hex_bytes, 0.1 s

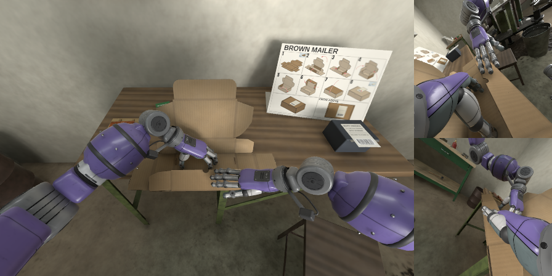R 111 501 210, -15 99 6, -94 -16 29, 29, tips 55 104 74, 27 144 97, 4 153 102, -18 148 94. L -37 491 311, 1 100 1, -100 1 1, 92, tips 15 3 124, 21 -95 125, 1 -112 125, -13 -97 121. Base. Head 0 48. Camera 1307, 0 74 67, 100 0 0

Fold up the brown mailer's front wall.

8A17DF799800800800B288008008008008008008008008008017F480E80080080080080080038A8007B6801800829806802832807800800800800800800800800
